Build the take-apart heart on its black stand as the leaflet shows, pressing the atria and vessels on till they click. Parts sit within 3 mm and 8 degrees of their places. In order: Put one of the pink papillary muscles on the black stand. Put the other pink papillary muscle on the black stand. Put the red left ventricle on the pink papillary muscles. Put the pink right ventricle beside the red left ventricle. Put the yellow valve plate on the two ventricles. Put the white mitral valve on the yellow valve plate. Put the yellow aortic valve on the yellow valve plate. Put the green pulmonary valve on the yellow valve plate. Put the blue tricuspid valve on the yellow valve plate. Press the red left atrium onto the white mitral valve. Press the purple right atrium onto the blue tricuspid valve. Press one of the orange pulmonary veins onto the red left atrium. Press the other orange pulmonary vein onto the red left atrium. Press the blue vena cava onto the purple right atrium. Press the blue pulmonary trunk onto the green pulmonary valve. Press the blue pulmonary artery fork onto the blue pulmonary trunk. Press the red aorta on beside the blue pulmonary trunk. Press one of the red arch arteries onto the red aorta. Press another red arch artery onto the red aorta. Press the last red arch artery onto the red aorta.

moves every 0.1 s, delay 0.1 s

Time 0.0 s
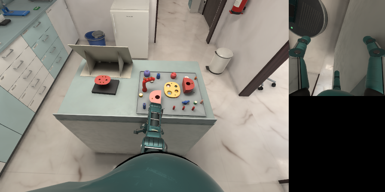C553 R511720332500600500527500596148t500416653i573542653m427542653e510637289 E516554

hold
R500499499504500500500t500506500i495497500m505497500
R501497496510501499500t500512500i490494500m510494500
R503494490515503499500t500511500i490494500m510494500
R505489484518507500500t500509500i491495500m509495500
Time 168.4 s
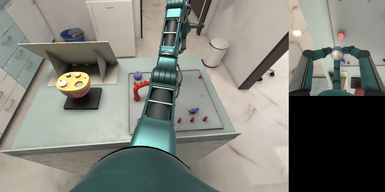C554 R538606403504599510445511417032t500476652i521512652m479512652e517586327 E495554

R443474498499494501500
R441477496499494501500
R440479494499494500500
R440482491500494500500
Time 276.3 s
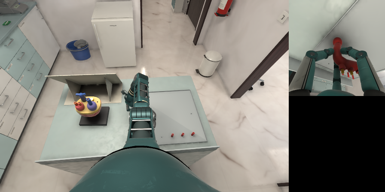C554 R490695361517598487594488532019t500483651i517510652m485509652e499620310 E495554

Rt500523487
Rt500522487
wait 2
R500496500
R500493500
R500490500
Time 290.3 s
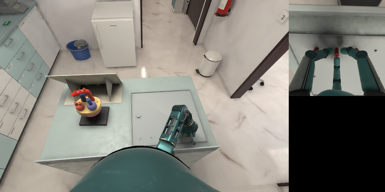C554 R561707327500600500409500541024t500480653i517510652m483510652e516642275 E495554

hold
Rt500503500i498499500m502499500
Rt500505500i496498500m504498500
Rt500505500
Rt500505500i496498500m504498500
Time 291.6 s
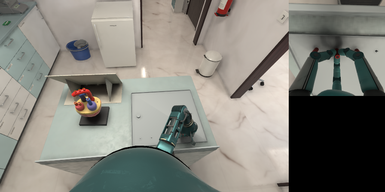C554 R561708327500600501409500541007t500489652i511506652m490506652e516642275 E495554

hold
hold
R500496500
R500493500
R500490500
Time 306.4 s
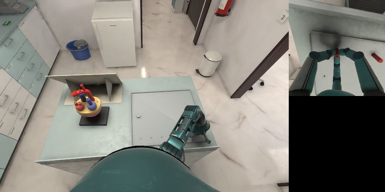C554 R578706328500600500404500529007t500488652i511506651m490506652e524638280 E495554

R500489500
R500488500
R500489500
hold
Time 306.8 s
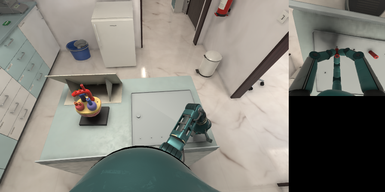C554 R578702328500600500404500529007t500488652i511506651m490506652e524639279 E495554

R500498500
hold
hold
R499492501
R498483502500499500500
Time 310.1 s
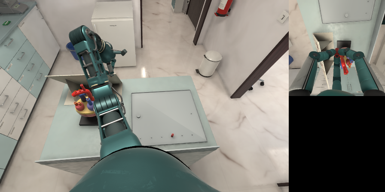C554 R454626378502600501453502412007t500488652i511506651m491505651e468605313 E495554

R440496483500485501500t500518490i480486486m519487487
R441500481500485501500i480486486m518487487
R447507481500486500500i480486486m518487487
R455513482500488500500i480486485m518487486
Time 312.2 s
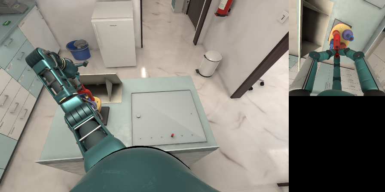C554 R413639365503600500488501401007t500488652i511506651m491505652e451605302 E495554

Ri481485485m517486487
Ri481485485m517486487
Ri481484485m517486487
R500502500i481484485m517486487
R500504500i481484485m517486487
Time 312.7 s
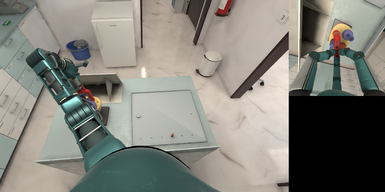C554 R413639365502600500488501401007t500488652i511506651m491505652e451605302 E495554

R501505500i481484485m517486487
R501504500i481484485m517486487
Rt500519489i479483484m519485486
R500503500t500522487i477482481m521484484
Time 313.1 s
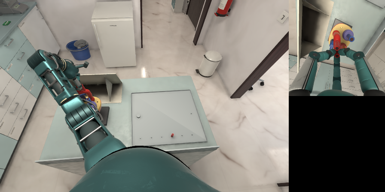C554 R413640366502600501488501401007t500488651i511506651m491505651e451605302 E495554

Rt500524484i474480477m524482480
Rt500525484i473480476m525482479
Ri473480476m525482479
R500501500i473480476m525482479
R500500500t500519489i478484484m520486486
Rt500507497i492494496m507495496
Rt500499500i501500500m499500500
Rt500499500
Rt500499499i501501499m499501499
Rt500498499i501501499m498501499
R501500500t500495500i504502500m494503500
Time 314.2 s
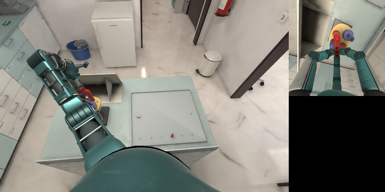C554 R413640366502600500488501401011t500486652i513508652m489506652e451605302 E495554

Rt500494501i505503501m493504501
Rt500496501i504502501m495503501
hold
hold
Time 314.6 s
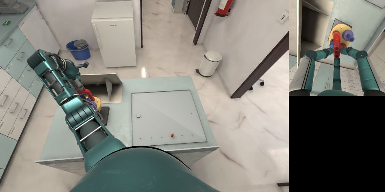C554 R414640365503600500488501401023t500480652i517510652m483510652e451605301 E495554

hold
R500492500
R501484500
R506477502500501500500
R515476504499502500500
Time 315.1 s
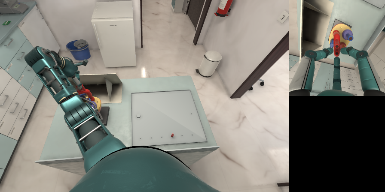C554 R414636365502600501487501401024t500480652i518510652m483510652e451604302 E495554

R531481508500505500500
R546491511500507500500
R558500512500509500500
R563505510500510500500
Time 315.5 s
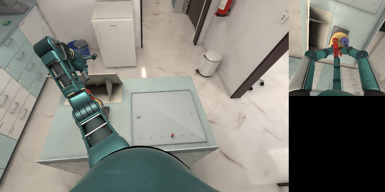C554 R428630369502600500480501402024t500480652i518510652m483510652e456605305 E495554

R564509507500511500500
R564511504500511500500
R563513500500510500500
R563515497500510500500
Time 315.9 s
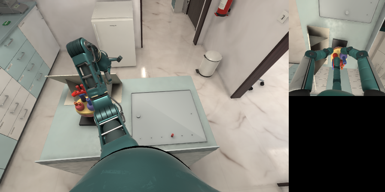C554 R455633372501600501465501406024t500480652i518510652m483510652e469614307 E495554

R562517493499511500500
R561518491499511499500
R561519487500511499500
R560520484500511500500
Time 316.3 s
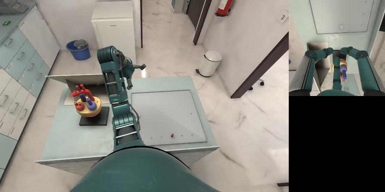C554 R481640369501600500451501413024t500480652i518510652m483510652e483623304 E495554

R558522481500511500500
R556524478500511500500
R553526475500512499500
R551527473500512499500
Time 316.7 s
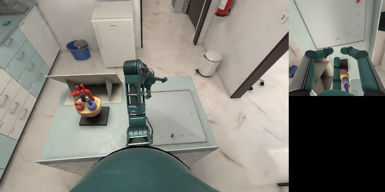C554 R505650360500600500437500422024t500480652i518510652m483510652e496632296 E495554

R549530470500511500500
R547532468500511500500
R543534466500511500500
R540537465500511500500
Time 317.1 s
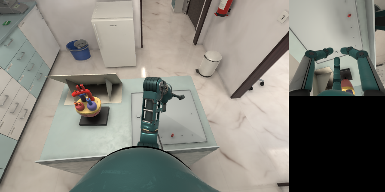C554 R525663348500600500425500434024t500480652i518510652m483510652e504640283 E495554

R535541465500511500500
R531544466499510499500
R525545469499509499500
R520545474500508499500
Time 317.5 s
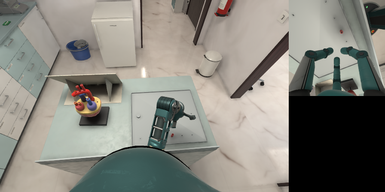C554 R540680334500600500416500446024t500480652i518510652m483510652e507646267 E495554

R513541481500505500500
R508537487500503500500
R504529494
R502522497501501499500
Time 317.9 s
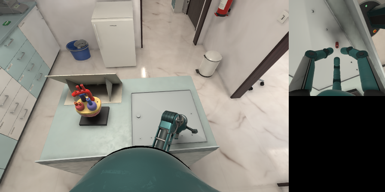C554 R545697326499600500412499452024t500480652i518510652m483510652e506648258 E495554

R501512499
hold
hold
hold
R499504501
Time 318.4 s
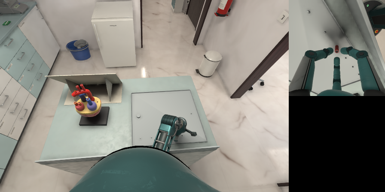C554 R545701326500600500412500452024t500480652i518510652m483510652e505648256 E495554

R499508501499500500500
R500510500
R500511500
R500510500
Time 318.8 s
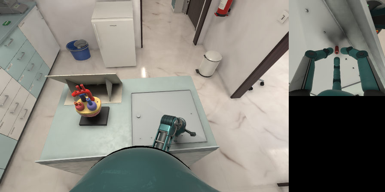C554 R545704326500600500412500452024t500480652i518510652m483510652e505648256 E495554

R499508500
R500504501
hold
R500500500
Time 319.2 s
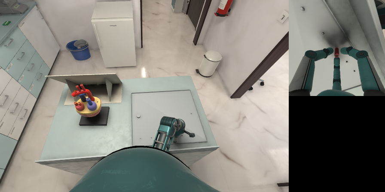C554 R545707326500600500412500452024t500480652i518510652m483510652e505648257 E495554

Rt500503500i498499500m501499500
Rt500505500i497498500m503498500
hold
Rt500505500i496498500m503498500
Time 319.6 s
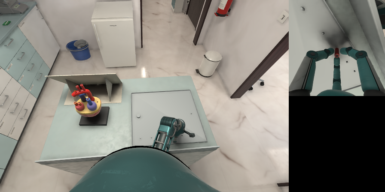C554 R545707326500600500412500452019t500483652i516509652m484509652e505648256 E495554

Rt500505500i496498500m504498500
Rt500505500
Rt500505500i496498500m504498500
Rt500501499i499499499m501500499
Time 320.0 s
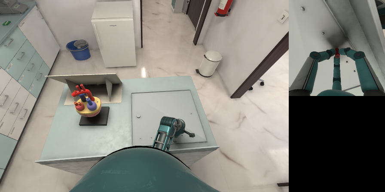C554 R545707326500600500412500452011t500488653i513508653m487507652e505648256 E495554

Rt500510494i487492492m513493492
Rt500520488i476486483m524486483
Rt500525483i469482475m530483476
Rt500524484i470483476
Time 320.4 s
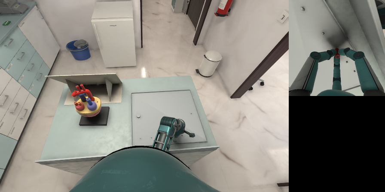C554 R545707326500600500412500452007t500490652i511507651m489506651e505648256 E495554

hold
Rt500523485
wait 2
R500497500
R500493500
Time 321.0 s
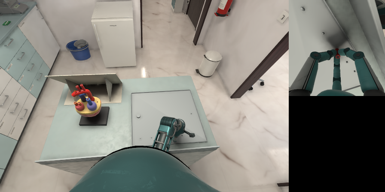C554 R545707326500600500412500452007t500491651i511506651m489506651e505648256 E495554

R500490500
R500489500
R500488500
R500489500
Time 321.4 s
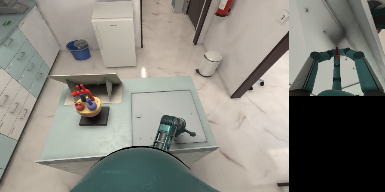C554 R545703326500600500412500452007t500491651i511506651m489506651e505648256 E495554

R500493500
hold
hold
hold
R499492501
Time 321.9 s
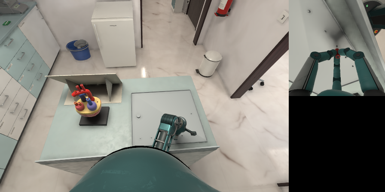C554 R545701326500600500412500452007t500491651i511506651m489506651e505648257 E495554

R499483502
R497473505500499500500
R494468509499498500500
R490461515499497500500
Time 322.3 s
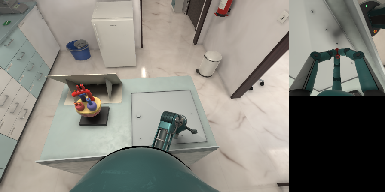C554 R545696326500600500412500452007t500491651i511506651m489506651e505648258 E495554

R485457521499495500500
R479454527500493500500
R474454531499492501500
R469456533499492501500
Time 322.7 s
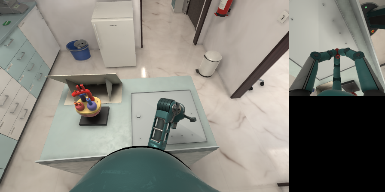C554 R538677335501600499416500446007t500491651i511506651m489506651e507646268 E495554

R466459534499492501500
R462462533499491501500
R459464532499491501500
R455467530499491501500
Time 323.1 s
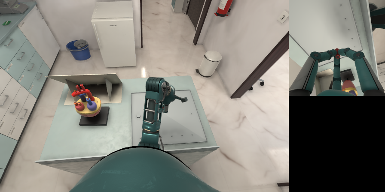C554 R524659349500600498423499436007t500491651i511506651m489506651e505639285 E495554

R453469528500491501500
R450470526500491501500
R448472524500491501500
R446474522499491501500
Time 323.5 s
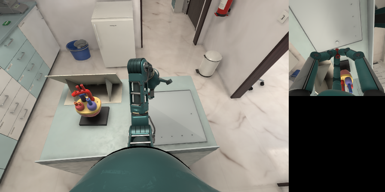C554 R505646361500600497432498427007t500491651i511506651m489506651e497630299 E495554

R445476519499491501500
R443477516500490501500
R442479513500491501500
R440481510500491501500
